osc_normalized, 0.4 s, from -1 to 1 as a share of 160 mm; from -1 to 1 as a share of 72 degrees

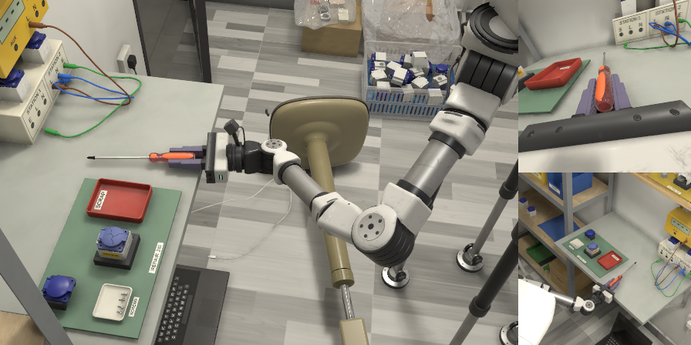R 816 -209 18, 96 -29 -2, -29 -96 0, 22. Base. Camera 883 662 1066, -18 -59 -79, -96 29 0

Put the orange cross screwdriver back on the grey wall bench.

[0.001, 0.001, -0.056, 0.000, 0.000, 0.000, 1.00, 0.000, 0.000, 0.000]
